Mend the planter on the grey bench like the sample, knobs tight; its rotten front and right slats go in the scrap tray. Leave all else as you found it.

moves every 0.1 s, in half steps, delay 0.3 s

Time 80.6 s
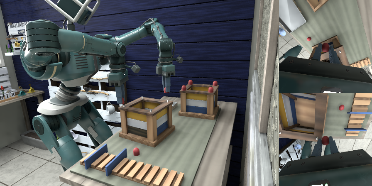C515 R479566455500600500465500406024e436497395 L532565491500600500517500401024e523487560

R494506476500608500500e480496492 L500590516500608502500e514550504
R494524474500608500500e482504490 L500598506500608502500e514554490
R494546474500608500500e488516490 L500600502500608500500e512554482
R492572474500610500500e494530490 L500596500500602500500e510552480
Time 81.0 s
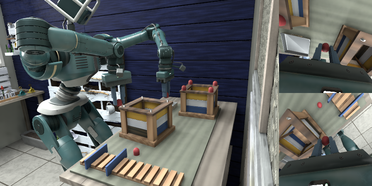C515 R477566449500600500408500461024e430495393 L532576499500600500440500420024e525494569

R494592474500610500500e498540490 L498588500500592500500e508548480
R494600476500608498500e500548490 L500568498500566500500
R494600476500608498500e504552494 L500548498500540500500
R494594476500602498500 L500528500500518500500
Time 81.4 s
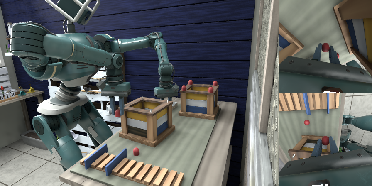C515 R475578444500600500408500539024e428498391 L533598500500600501401500484024e527506566

R494586480500590500500 L500516500
R496566486500562500500 L500506500
R498546492500536500500
R500526496500516498500
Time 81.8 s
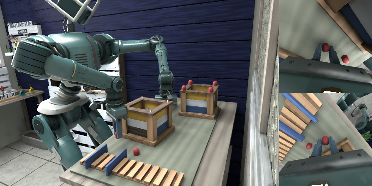C515 R474599438500600500461500592024e428509389 L533607500500600501401500511024e528512562

R500514498
hold
hold
R500502500500500500519
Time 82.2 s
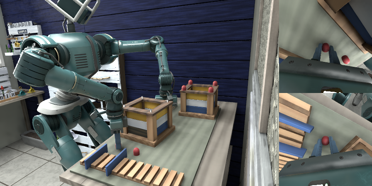C515 R474608437500600500484500599024e428517389 L533607500500600501401500511024e528512562

hold
hold
hold
R500496502
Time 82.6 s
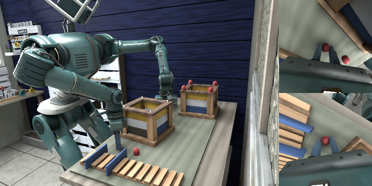C515 R473609437500600500484500599028e428517389 L533607500500600501401500511024e528512562

R500486502
R500472500
R500448498
R500426500e486456496
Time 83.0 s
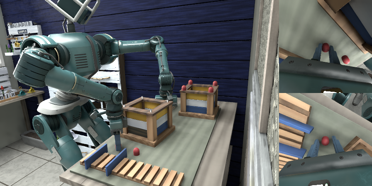C515 R473608437500600500484500599043e428517389 L533607500500600501401500511024e528512562

R500412500e482448496
R502408502500502502511e480452496
R512408512500514502500e494456502
R524412526500532502500e518456514
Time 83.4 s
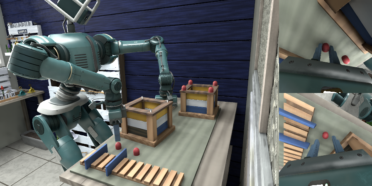C515 R473596437501600500484500599043e426511388 L533607500500600501401500511024e528512562

R546424550500562500500e552454532
R564440570500584500500
R566464570502584500500
R554486558502572500500
